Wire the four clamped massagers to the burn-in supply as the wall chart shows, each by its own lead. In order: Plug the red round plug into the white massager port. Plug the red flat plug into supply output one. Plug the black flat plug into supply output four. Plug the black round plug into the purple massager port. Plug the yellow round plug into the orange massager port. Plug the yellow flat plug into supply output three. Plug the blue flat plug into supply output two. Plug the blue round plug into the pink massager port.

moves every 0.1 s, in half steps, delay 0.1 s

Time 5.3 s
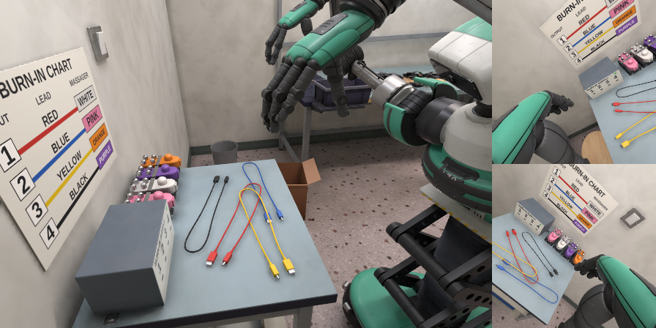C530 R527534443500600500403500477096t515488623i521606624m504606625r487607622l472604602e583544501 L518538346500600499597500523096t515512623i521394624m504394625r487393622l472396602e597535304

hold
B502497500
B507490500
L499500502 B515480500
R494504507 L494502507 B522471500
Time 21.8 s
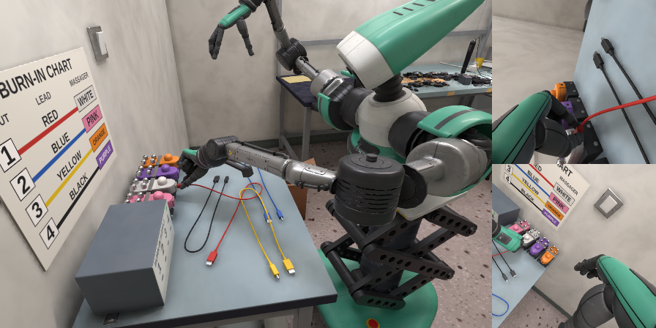C530 R485534477500600500403500477096t515488623i521606624m504606625r487607622l472604602e541544536 L448612415433574490515500401000t515463624i516443627m507455563r490457556l478459551e542568339

hold
hold
Lt504479492i504525490
Lt504482494i503522492
Lt504479492i504525490
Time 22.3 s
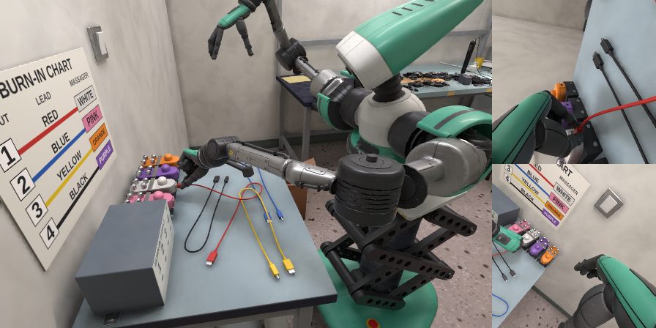C530 R485534478500600500403500477096t515488623i521606624m504606625r487607622l472604602e541544536 L448612415433574490515500401000t514463624i516443627m507455562r490457556l478459551e542567338

Lt504482493i502522491
Lt503479491i500525489
Lt505485495i503517494
Lt504489497i502513496
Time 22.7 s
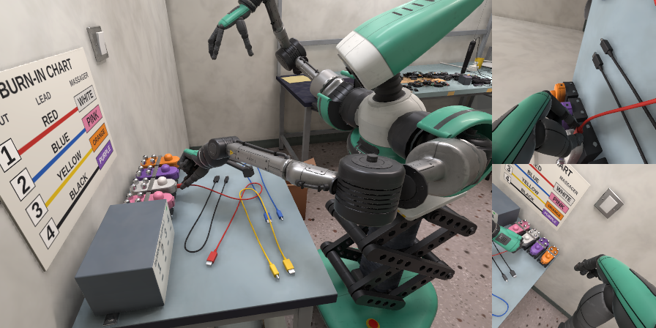C530 R485534478500600500403500477096t515488623i521606624m504606625r487607622l472604602e541544536 L448612415433574490515500401000t514463624i516444627m507455563r490457556l478459551e542567338

Lt501496499i500504499
Lt499500500i499500500
Lt500501500i500499500
Lt500502500i500499500
Lt501502500i500498500
Lt501505499i499492499m500501502r500501501l500501501
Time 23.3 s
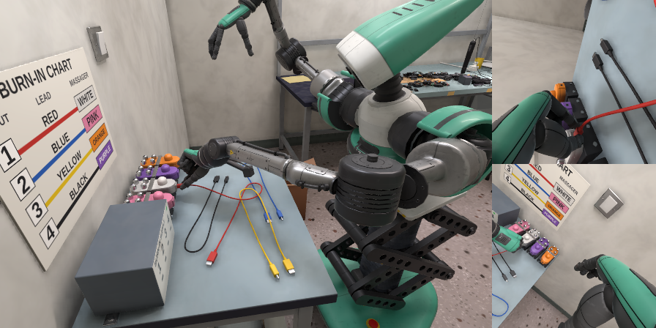C530 R485534478500600500403500477096t515488623i521606624m504606625r487607622l472604602e541544536 L448612415433574490515500401003t513466625i516442627m507455562r490457556l478459551e542567338

Lt501509499i498486498m500501505r500500503
L500500500t501507500m500502507r500501504l501502505
Lt501502501i500497499m500500503r500501503l501501504
Li501503500m500502504r500502506l501502504
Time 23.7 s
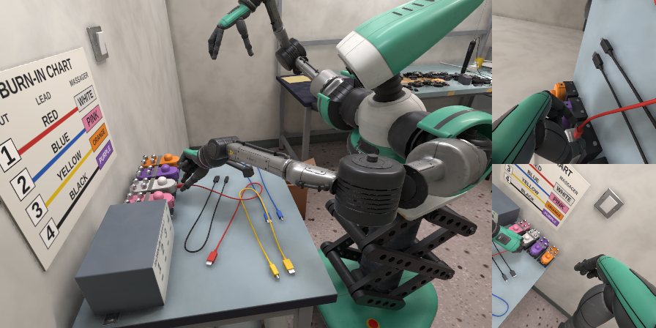C530 R485534477500600500403500477096t515488623i521606624m504606625r487607622l472604602e541544536 L448612415433574490515500401015t515474624i514430625m507456569r490458560l478461555e542567338

L500498500i501505500m500501504l501500504
Lt500499500i500503500r500501504
L502492501l500500502
L504484501m500499502r500500501l500500501
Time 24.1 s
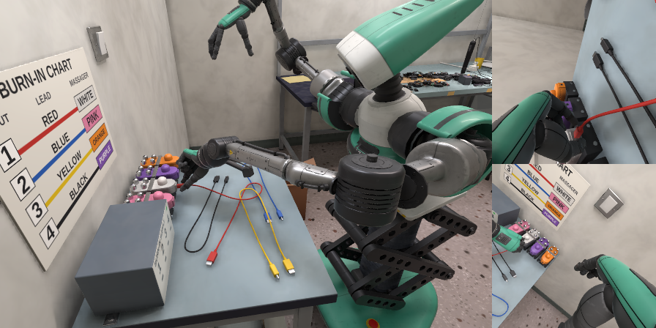C530 R485534477500600500403500477096t515488623i521606624m504606625r487607622l472604602e541544536 L448612415433574490515500401011t515472625i515434625m507458572r490460565l479461559e542567338

L506476502
L506474500e505482497
L506476500
L504482499
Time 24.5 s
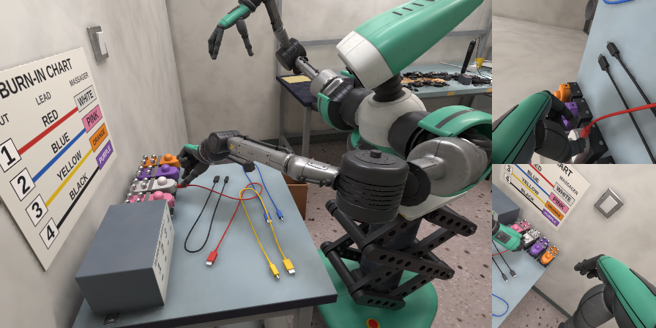C530 R485534477500600500403500477096t515488623i521606624m504606625r487607622l472604602e541544536 L449607415433574490515500401011t515472625i515434625m507457574r490459566l479461559e543564338

hold
L500496500
hold
hold
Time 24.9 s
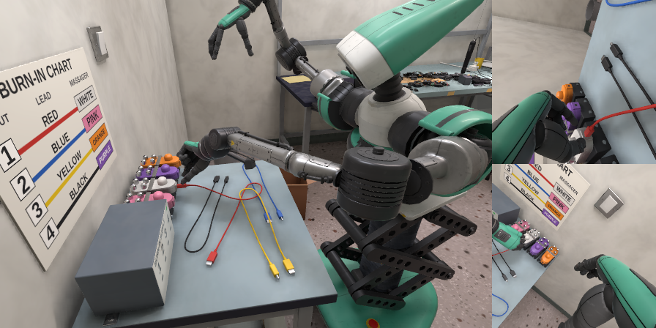C530 R485534477500600500403500477096t515488623i521606624m504606625r487607622l472604602e541544536 L449606415433574490515500401011t515472625i515434625m507457574r490459566l479461559e543564338

hold
L514494502500498500500t500503500i500497500
L529488502500492500500
L544482499500484500500
L552480488498478499500
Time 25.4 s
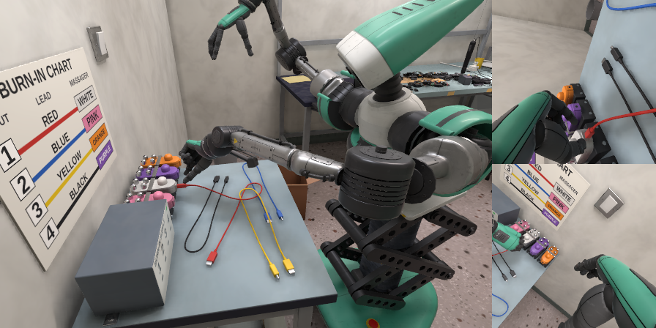C530 R485534477500600500403500477096t515488623i521606624m504606625r487607622l472604602e541544536 L453604415433574488519501402015t515474625i515432625m507457574r490459566l479461559e545561336

L548482466498470501500
L538490443498462501500
L529496425498458499500
L523498417498458499500e531490467
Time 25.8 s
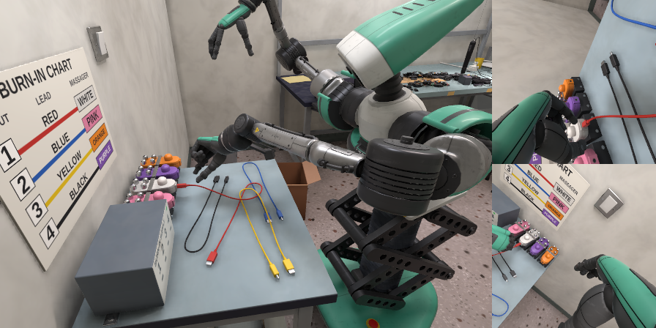C530 R485534478500600500403500477096t515488623i521606624m504606625r487607622l472604602e541544536 L461601409436573475536500407015t515475625i515432625m507457574r490459566l479461559e549557331

L521500417498456499500e527492473
L521500417498456499500e526490476
L521500417498456499500
L520498414498456499500
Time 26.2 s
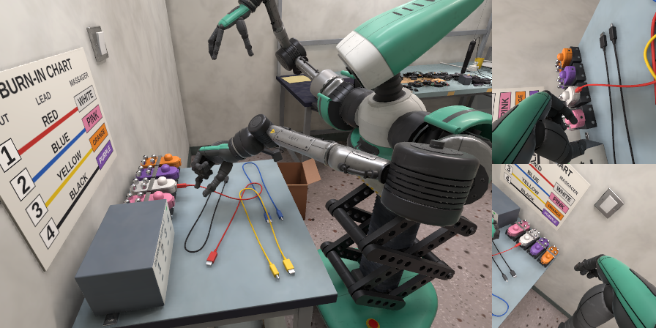C530 R485534477500600500403500477096t515488623i521606624m504606625r487607622l472604602e541545536 L466601391446572457562500422015t515475625i515432625m507457574r490459566l479461559e555556325

L521500417498456499500
L519502416496456499500
L519504418496456501500e517496486
L517512422496458501500e511496493
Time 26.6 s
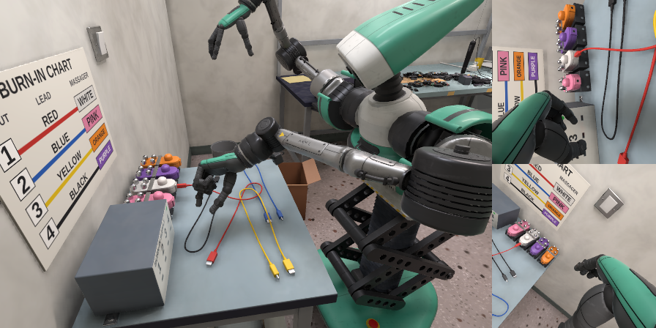C530 R485534477500600500403500477096t515488623i521606624m504606625r487607622l472604602e541544536 L470601374461572442583500444015t515475625i515432625m507457574r490459566l479461559e559556320

L514526439498464499500
L511540457498472499500
L504544478498480499500
L502540492498488499500
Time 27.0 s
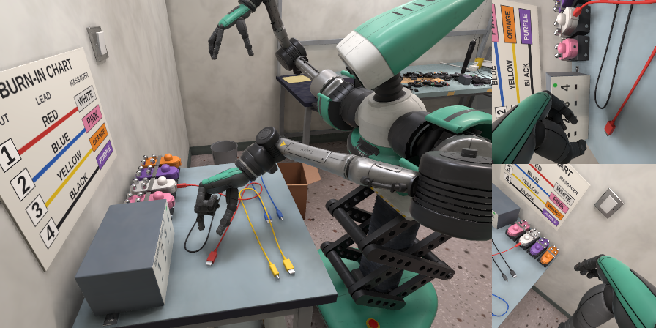C530 R485534477500600500403500477096t515488623i521606624m504606625r487607622l472604602e541544536 L474607360478571433595500468015t515475625i515432625m507457574r490459566l479461559e560558319

L500524500
hold
hold
hold
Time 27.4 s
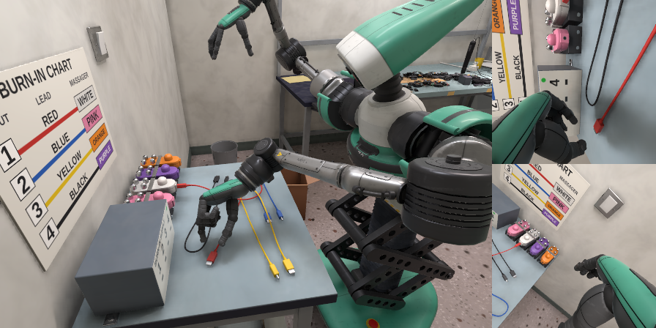C530 R485534477500600500403500477096t515488623i521606624m504606625r487607622l472604602e541544536 L474611359480570432596499472015t515475625i515432625m507457574r490459566l479461559e559559320

L499512502
L498526501502500501500
L498542501
L498546501e490514505
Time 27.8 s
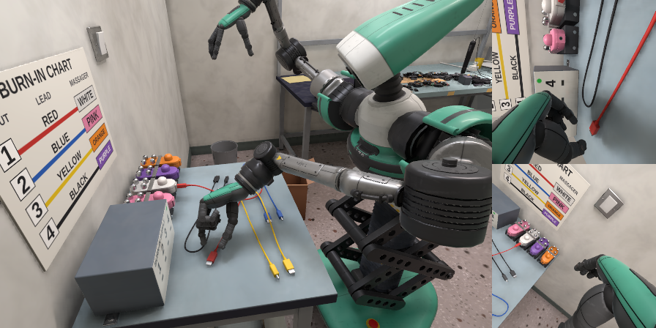C530 R485534477500600500403500477096t515488623i521606624m504606625r487607622l472604602e541544536 L474616359480571432596500472015t515475625i515432625m507457574r490459566l479461559e558561320

L499542502
L502528501
L502516501
hold
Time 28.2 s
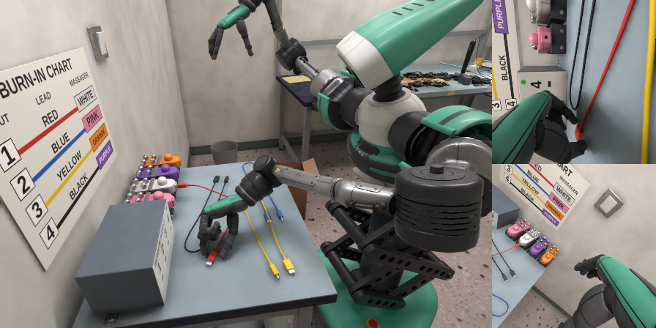C530 R485534477500600500403500477096t515488623i521606624m504606625r487607622l472604602e541544536 L474622360480571432596500472015t514475625i515432625m507457574r490459566l479461559e557563321

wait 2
Lt501495500i500503500
Lt501493500i500505500
Lt501493500
Lt501493500i501506500
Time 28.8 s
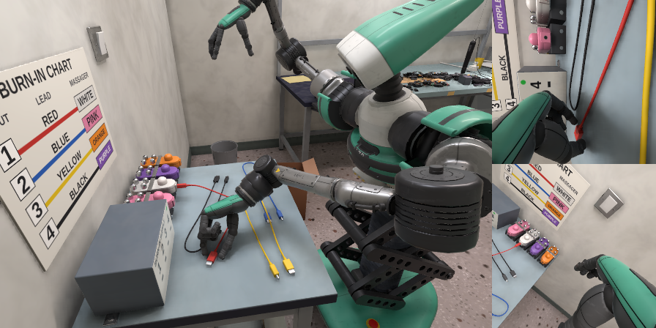C530 R485534478500600500403500477096t515488623i521606624m504606625r487607622l472604602e541544536 L473622360480571432596500471011t514471625i515433626m507457574r490459566l479461559e557563321

Lt501493500i501507500
Lt501493499i501508499
Lt500493499i501509499
Lt501496499i501506499
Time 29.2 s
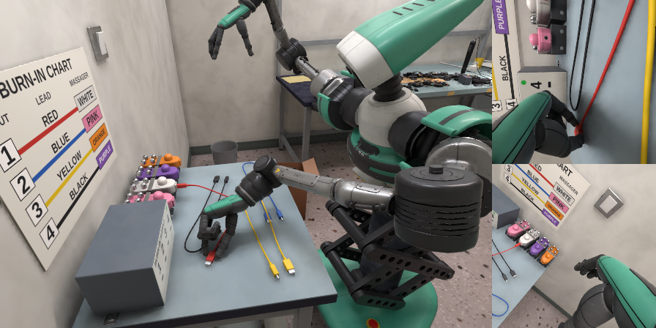C530 R485534478500600500403500477096t515488623i521606624m504606625r487607622l472604602e541544536 L473622360480571432596500471003t515465625i515436626m507457574r490459566l479461559e557563321

Lt501493498i502511497m500500499r500500499l500500499
Lt502488496i503515495m500500497r500500497l501500497
Li503516495
Lt501488496m500500497r500500497l501499497
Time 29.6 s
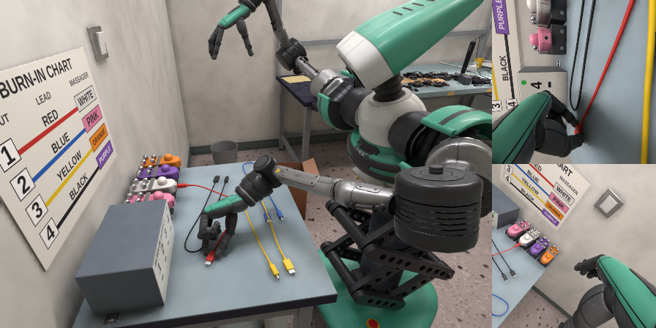C530 R485534478500600500403500477096t515488623i521606624m504606625r487607622l472604602e541544536 L473622360479571432596500471001t515464625i515438626m507456572r490459564l479461557e557563321

Li502515495m500500497r500500497
Lm500500497l500500498
L502502499m500500497r500500497l500500498
hold
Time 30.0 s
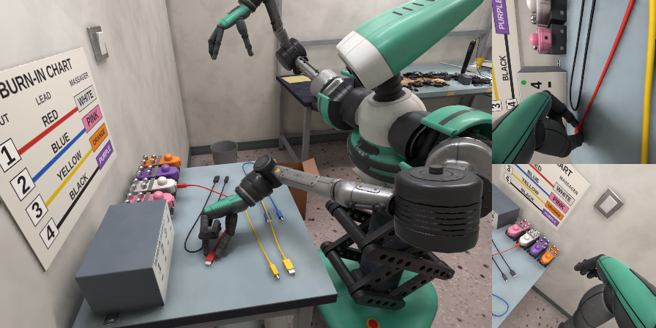C530 R485534478500600500403500477096t515488623i521606624m504606625r487607622l472604602e541544536 L473622360479571432596500471001t515464625i515438626m507456568r490460561l479460555e557563321

L502500499m500500497r500499497l500499498
L502488499
L502474499501502498500m500500497l500499498
L500448500500504500500t501491497i502510497r499499499
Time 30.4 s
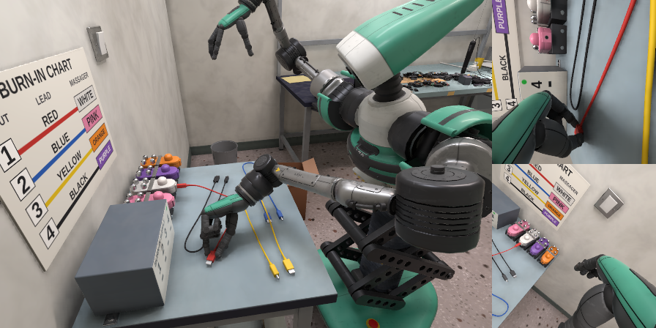C530 R485534477500600500403500477096t515488623i521606624m504606625r487607622l472604602e541544536 L474621360480571432596500471002t515464625i515439626m507456565r491459557l479459552e557563321

L500430500500508500500t501494498i501507498m499499499l500499500
L502416492500518500500m499499501r499499501l500500501e538468478
L501416482500530500500t501493498m500500502l500500502e557474465
L500442471500544500500t501492498r500500502e570494454
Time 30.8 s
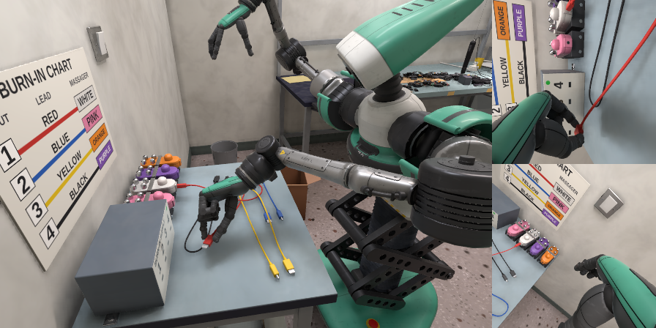C530 R485534478500600500403500477096t515488623i521606624m504606625r487607622l472604602e541545536 L473605358472571435591499460003t515465625i515438626m506456565r490458558l478459552e564557316

L501470461502554501500t501491497i502509497r500500501e583512448
L501494454502560501500t501490497i502510497r500500499l501500499e584524450
L499498454502562501500t501489497i502511497m500499498
L499502456500560500500t501488496i501513496r500499498
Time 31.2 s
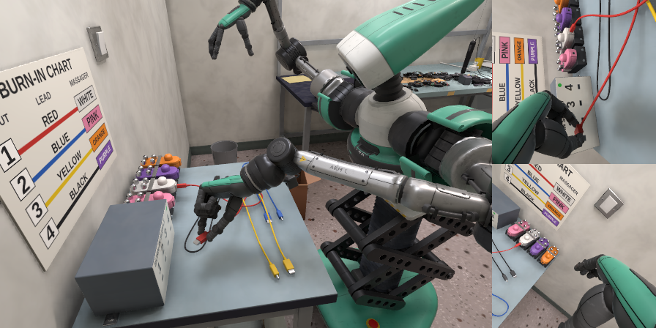C530 R485534477500600500403500477096t515488623i521606624m504606625r487607622l472604602e541544536 L473601351449571451569499427002t515464624i516438626m507456565r490458558l479459552e580561307

L499500456502556501500t501487496i501514496r500499498l500499499
L497500455502554501500m500500499
L494498457502552501500
L487504461502550501500
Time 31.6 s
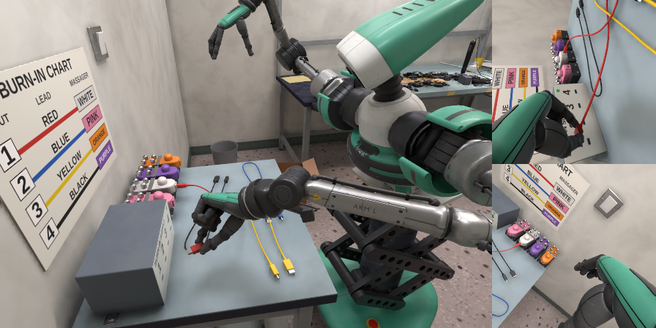C530 R485534477500600500403500477096t515488623i521606624m504606625r487607622l472604602e541544536 L472601343435571474537499407002t515464624i515439626m507455563r490457556l478458551e588565304

L476510468502544501500
L469516478500534500500
L466516490499520502500
L474510496499510502500t501489497i502512496
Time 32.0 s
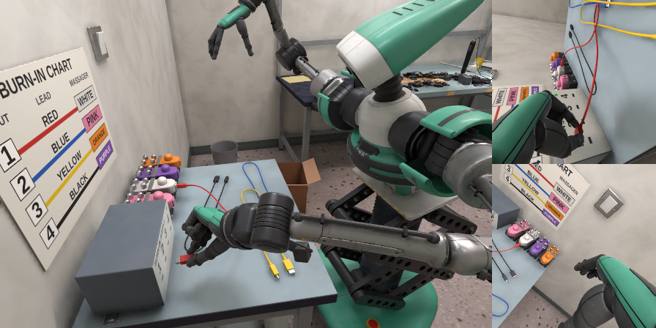C530 R485534477500600500403500477096t515488623i521606624m504606625r487607622l472604602e541544536 L466604339430571491513500401002t515464624i515439626m507455563r490457556l478458551e582569305

L488504498t500493498i501508497
Lt500494498i501507498m500500501r500501501l501501501
Lt501493498m500501502r500501502l501501502
Lm500501503
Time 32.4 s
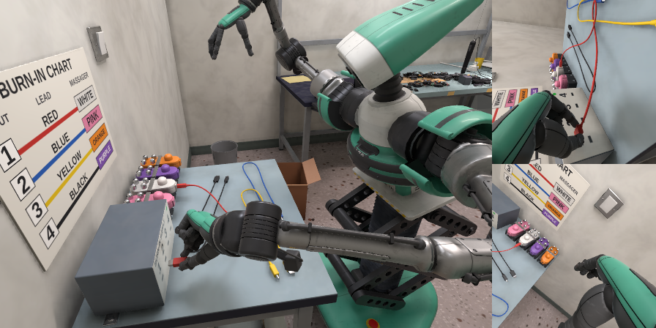C530 R485534477500600500403500477096t515488623i521606624m504606625r487607622l472604602e541544536 L464604339430571492512500401003t515465625i515438626m507455564r490458557l479459552e580570306

hold
hold
L499518498499504498500
L495534494499506496500
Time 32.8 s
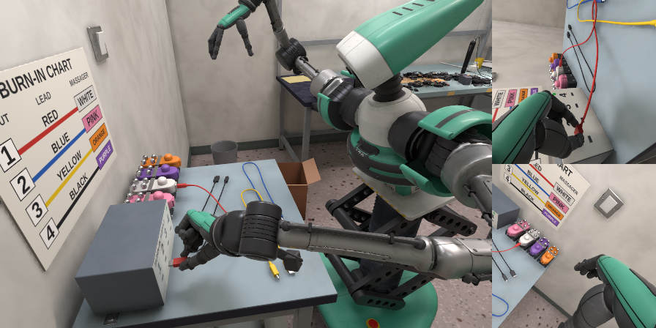C530 R485534477500600500403500477096t515488623i521606624m504606625r487607622l472604602e541544536 L464605339430571492511500401002t515465625i515438626m507456566r490458558l479459553e580570306

L489542495499506496500
L483534495499504498500
L484520497
L486508498
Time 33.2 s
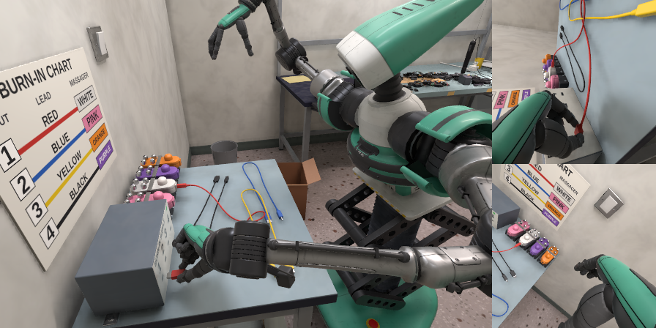C530 R485534477500600501403500477096t515488623i521606624m504606625r487607622l472604602e541544536 L461612338432573494507499400002t515465625i515438626m507456566r490458558l479459553e576573307

L490502499
L492500500
L492498498
L493498496500500500500
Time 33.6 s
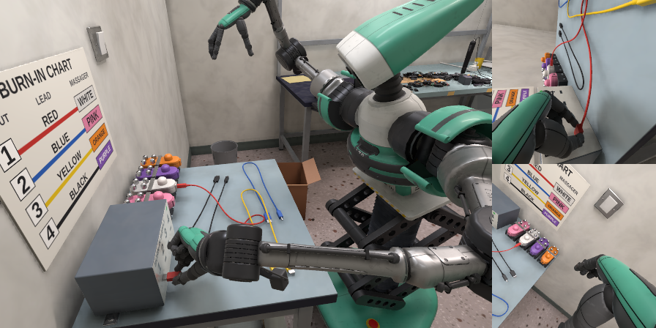C530 R485534477500600500403500477096t515488623i521606624m504606625r487607622l472604602e541544536 L460613338432573494508499400002t515465625i515438626m507456566r490458558l479459553e574573308

Li501509498r500500501l500501501
L496500499t500492498
Lt500491497i502511497m500499499r500500499l500500499
Lt500489497i502512496m500499498r500499498
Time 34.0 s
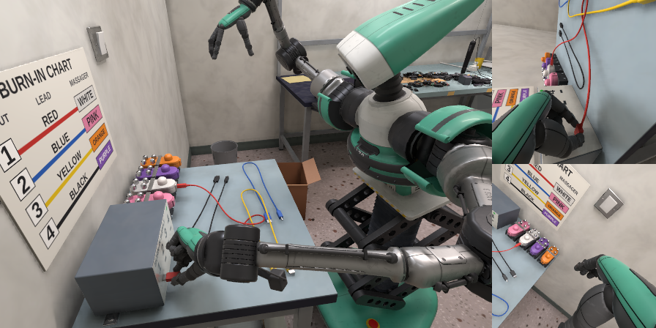C530 R485534477500600500403500477096t515488623i521606624m504606625r487607622l472604602e541544536 L459613338432573494507499400002t516465625i515438626m507456566r490458559l478460554e573573308

Li502513496l500499498
Lt500481493i503520492
L497498497t502471488i505528488r500500499
L495498496t502471487i505529487m500500499
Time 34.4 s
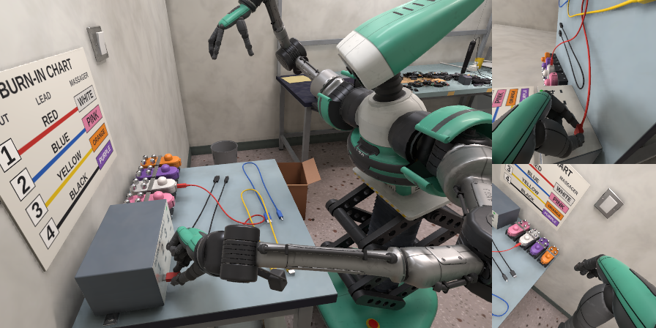C530 R485534477500600500403500477096t515488623i521606624m504606625r487607622l472604602e541544536 L459613337432573494507499400002t515464625i515439626m507455564r490457557l478459552e573573308

L493498496
L491500495i505529487r500499499
L489500495
hold
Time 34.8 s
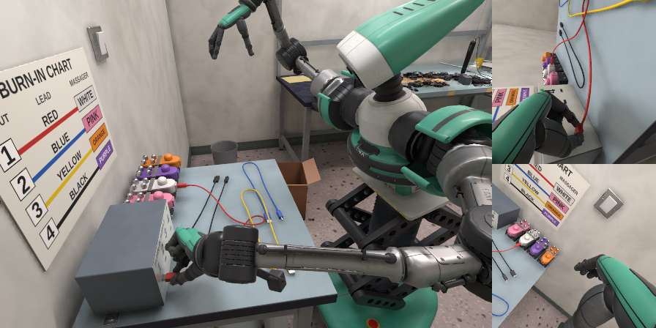C530 R486534478500600500403500477096t515488623i521606624m504606625r487607622l472604602e541544536 L459612337432573494507499400001t515463624i516439626m507455563r490457557l478459552e573573309

hold
hold
hold
hold
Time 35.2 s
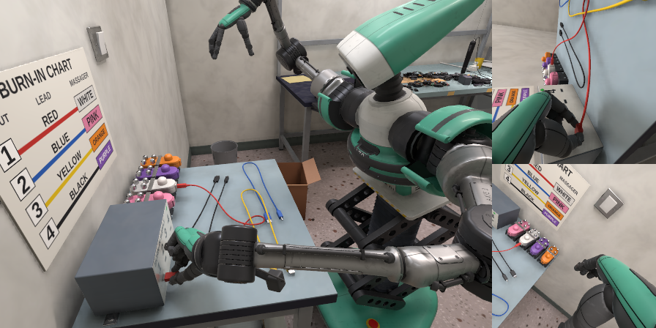C530 R486534478500600500403500477096t515488623i521606624m504606625r487607622l472604602e541544536 L459612337432573495507499400001t515463624i515439626m507455563r490457556l478459552e572573309

L492502493
L491504495
L488504492
L486504492
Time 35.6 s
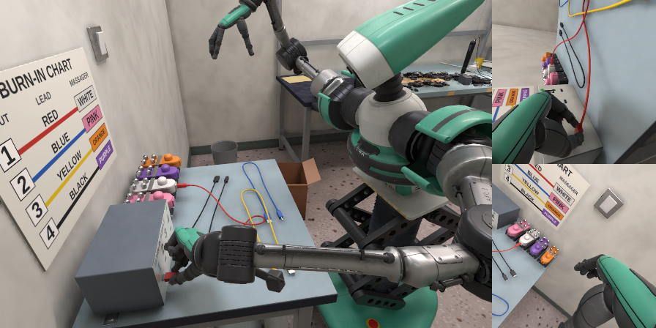C530 R486534478500600500403500477096t515488623i521606624m504606625r487607622l472604602e541544536 L458612337432573495507499400001t515463624i515439626m507455563r490457556l478459552e572573309

L485504489
L483504488
L483504488
L483506488
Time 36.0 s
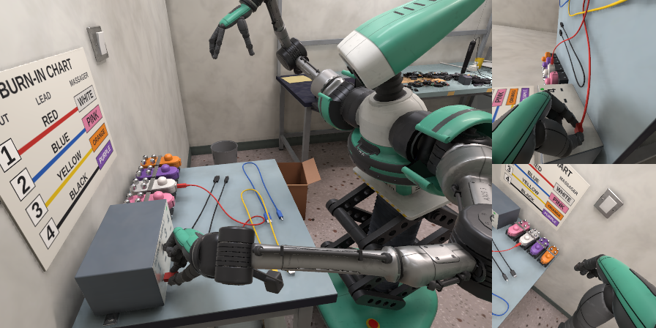C530 R486533478500600500403500477096t515488623i521606624m504606625r487607622l472604602e541544536 L457612337432573495506499400001t516462624i515438626m507455563r490457556l478459552e571574310

L487504494
L489502495
L488504498
L488504498
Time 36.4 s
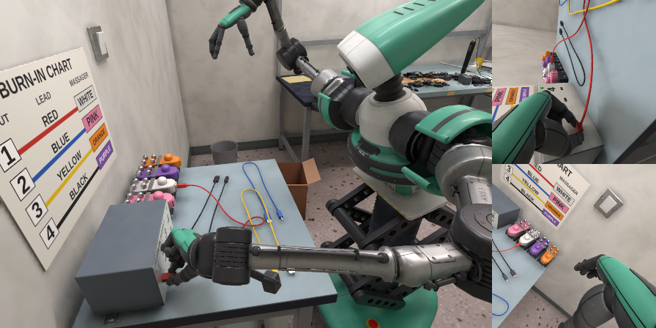C530 R486533478500600500403500477096t515488623i521606624m504606625r487607622l472604602e541544536 L457612337432573495507499400001t517462624i515438626m507455563r490457556l478459552e570574310

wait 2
L493502496
L495500496
L499500498
L504500499
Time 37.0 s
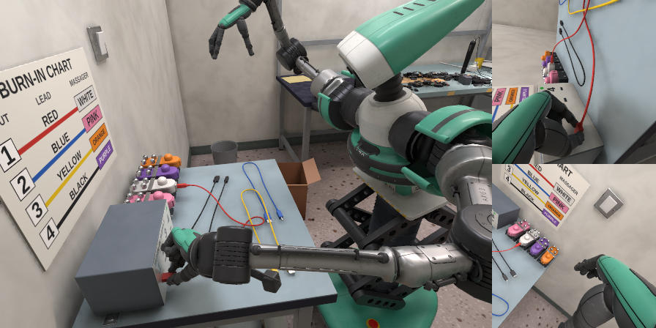C530 R485534478500600500403500477096t515488623i521606624m504606625r487607622l472604602e541544536 L457612337432573494507499400001t517462624i515438626m507455563r490457556l478459552e571574309

hold
hold
Lt500480492i504524490m500500499l500499499
Lt500488496i503516495r500500499
hold
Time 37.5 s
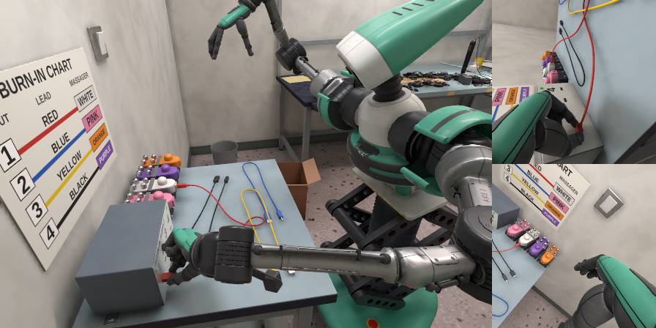C530 R485534478500600500403500477096t515488623i521606624m504606625r487607622l472604602e541544536 L457613337432573494507499400001t516463624i515438626m507455563r490457556l478458551e572574309

hold
Lt500487496
L502500499
hold
Lt500486495i502518494
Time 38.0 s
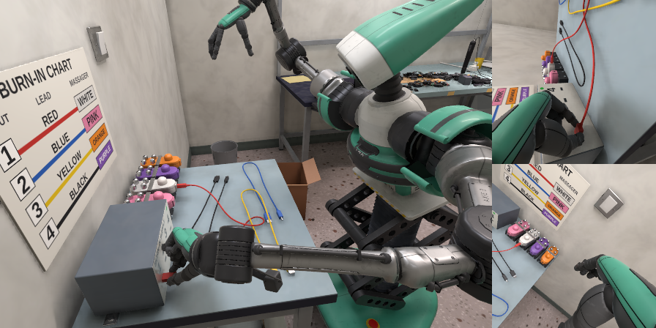C530 R485534478500600500403500477096t515488623i521606624m504606625r487607622l472604602e541544536 L457612337432573494508499400002t516463624i516438626m507455562r490457556l478458551e572574309

Lt500483493i503521492
Lt501480492i504523491
Lt502478491i505526489
Lt501489496i502514496
Lt500501500i500499500
Lt500501500
Lt500502500i500499500
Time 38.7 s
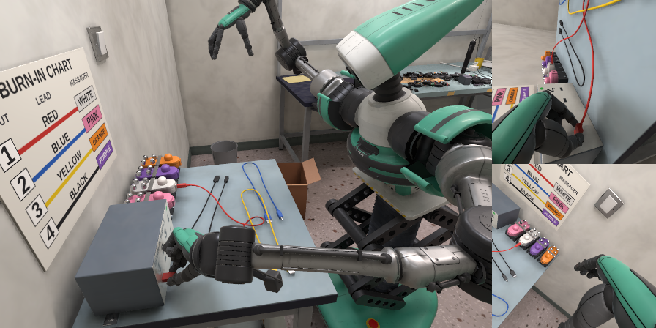C530 R485534477500600500403500477096t515488623i521606624m504606625r487607622l472604602e541544536 L458613337432573494508499400004t515464624i515435627m507455562r490457556l478458551e572574309

Lt500502500i500499500
Lt500503500i500498499
Lt500508500i500495499m500501504r500502504l501502503
Li500496499l500501503
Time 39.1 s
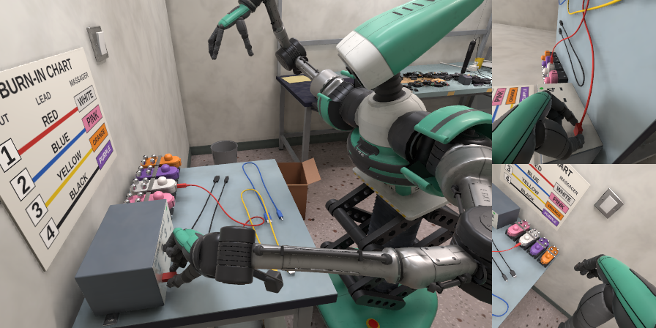C530 R485534477500600500403500477096t515488623i521606624m504606625r487607622l472604602e541544536 L458613337432573494508499400009t515468624i515433626m507456563r490457556l478458551e572574309

Li500499500m499501509r500502507l500501503
Li500502500l501503504
Lt500501500m500500503l501502504
Lm500500502r500500502
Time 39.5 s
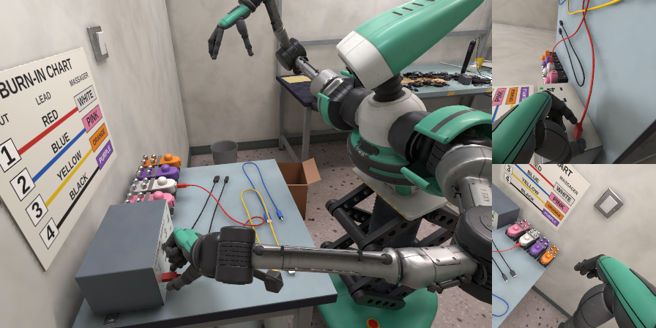C530 R485534477500600500403500477096t515488623i521606624m504606625r487607622l472604602e541544536 L458613337432573494508499400013t515473624i515432626m506457571r490459563l479461557e572574309

L502496499m500500502r500500502l500500502
L504490499r500500502
L504480499m500499502l500500502
L506474502e502484499
L506474502
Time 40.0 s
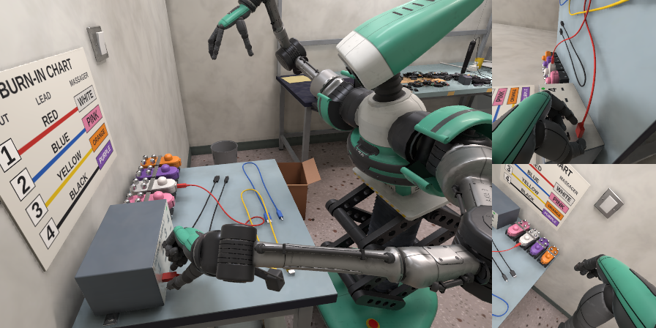C530 R485534477500600500403500477096t515488623i521606624m504606625r487607622l472604602e541544536 L458610337432573494508499400014t515473624i515432626m506457574r490459566l478461559e573572309

L506480502
L504488501
hold
hold
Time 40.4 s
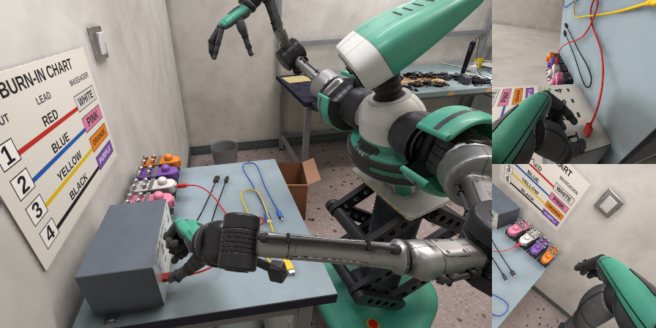C530 R485534477500600500403500477096t515488623i521606624m504606625r487607622l472604602e541544536 L459607337432573494508499400014t515473624i515432626m506456574r490459566l478461560e573571308

hold
hold
L500498500
L499498502
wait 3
Rm500499500
Ri498500500m500485500r500492501l500499501
